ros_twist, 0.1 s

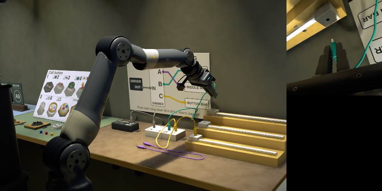R 739 -132 195, 63 -23 -75, 34 94 0, 10. Base. Camera -545 -829 497, 75 63 -20, 63 -77 -7

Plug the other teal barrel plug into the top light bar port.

twist: {linear: {x: 0.003, y: 0.002, z: -0.004}, angular: {x: 0.00, y: 0.00, z: 0.00}}
gripper: {position: 0.000}
cmd_vel: {linear: {x: 0.000, y: 0.000}, angular: {z: 0.00}}
